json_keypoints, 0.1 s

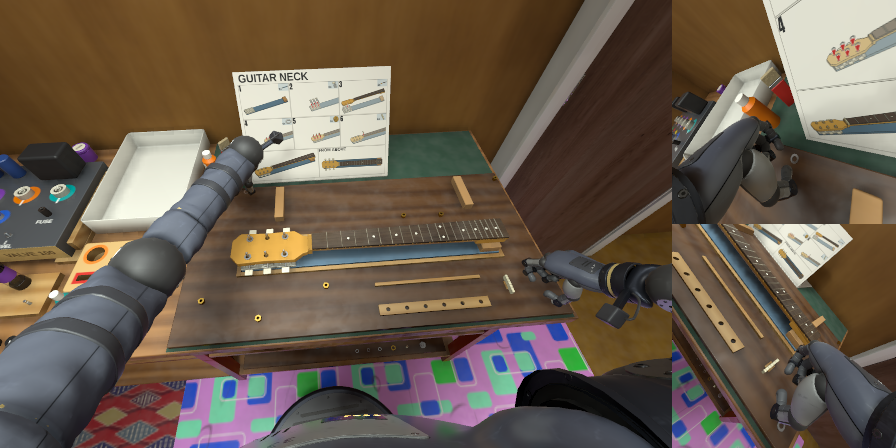R 305 -480 908, 0 0 -100, 95 32 0, 13, tips 17 27 106, 17 67 108, 7 44 74, -10 40 66, -21 39 59. L 723 161 884, -1 0 -100, -76 -65 0, 14, tips 17 -27 107, 18 -67 108, 7 -44 74, -10 -40 66, -21 -39 59. Base. Head -9 54. Camera 123 -11 1492, 58 -9 -81, -16 -99 0
{"right": {"points": [304.4, -480.3, 1028.3, 289.1, -485.8, 908.3, 320.5, -475.0, 908.4], "thumb": [17.2, 27.0, 106.1], "index": [17.3, 66.6, 107.5], "middle": [6.6, 43.9, 73.7], "ring": [-9.6, 40.1, 65.8], "little": [-21.0, 39.5, 59.5]}, "left": {"points": [723.8, 160.5, 1003.7, 710.3, 150.1, 883.7, 735.9, 172.1, 883.7], "thumb": [17.0, -26.9, 106.8], "index": [17.6, -67.1, 108.0], "middle": [6.7, -43.9, 73.8], "ring": [-9.5, -39.7, 65.6], "little": [-21.2, -39.0, 59.4]}, "base": [0.0, 0.0, 0.000], "head": [-0.157, 0.943]}

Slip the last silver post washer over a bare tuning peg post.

{"right": {"points": [299.2, -494.0, 1027.1, 283.7, -499.7, 907.1, 314.6, -488.1, 907.1], "thumb": [16.9, 27.1, 105.9], "index": [16.9, 66.6, 107.4], "ring": [-9.6, 40.1, 65.6], "little": [-21.6, 39.5, 58.9]}, "left": {"points": [723.5, 160.4, 1004.0, 710.0, 149.9, 884.1, 735.6, 171.9, 884.0], "thumb": [16.9, -26.7, 106.8], "middle": [6.7, -43.9, 73.9], "ring": [-9.5, -39.7, 65.7], "little": [-21.4, -39.2, 58.7]}}
